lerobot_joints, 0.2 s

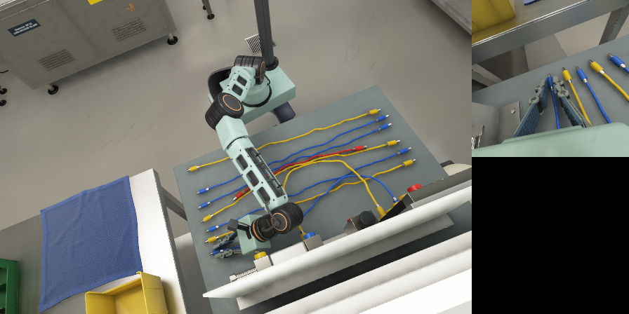R joints -138 -58 -126 60 -92 97 109, 578 -405 23, -19 -74 -64, -97 25 0, 13. Torso joints 89. Camera 803 -270 934, -47 5 -88, 45 87 -19
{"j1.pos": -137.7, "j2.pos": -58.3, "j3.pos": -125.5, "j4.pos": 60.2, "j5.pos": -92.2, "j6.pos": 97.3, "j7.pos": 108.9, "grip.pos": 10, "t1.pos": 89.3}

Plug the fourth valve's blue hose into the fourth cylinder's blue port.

{"j1.pos": -136.9, "j2.pos": -57.3, "j3.pos": -125.1, "j4.pos": 61.2, "j5.pos": -91.8, "j6.pos": 97.6, "j7.pos": 108.9, "grip.pos": 0, "t1.pos": 89.4}
